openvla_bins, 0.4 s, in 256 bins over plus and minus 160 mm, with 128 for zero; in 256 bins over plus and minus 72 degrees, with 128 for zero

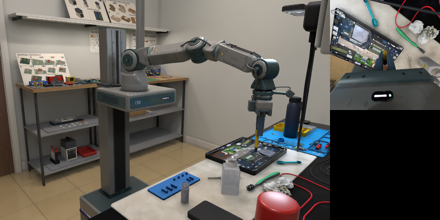R 341 79 911, -1 98 22, -17 21 -96, 10. Base. Camera 409, 2 -97 -23

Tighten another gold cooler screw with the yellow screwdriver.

127 127 131 128 48 110 0 128 128 128
